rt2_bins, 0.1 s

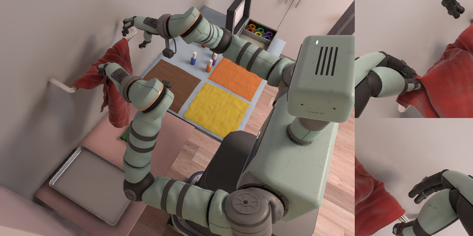R 570 -52 445, 46 4 -89, 89 7 46, 45, tips 12 11 105, 18 68 106, 4 68 106. L 538 107 431, 50 -11 -86, -84 18 -52, 0, tips 15 -50 101, 18 -61 105, 3 -57 104. Base. Camera 219 419 969, 16 -49 -86, -87 -48 11

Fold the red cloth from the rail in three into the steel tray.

0 133 128 126 127 130 128 114 128 128 128 128 128 128 128 128 128 128 128 128 128 128 128 255 128 128 128 128 128 128 128 128 128 128 128 128
